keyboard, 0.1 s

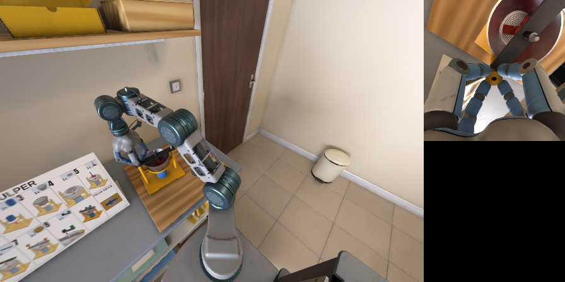R -345 490 429, 0 100 0, 52 0 -86, 23, tips 0 -21 157, 20 0 157, 0 22 157, -22 0 157. Base. Camera 702, 0 66 75, 100 0 0

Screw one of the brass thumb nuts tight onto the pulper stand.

> f2 x15
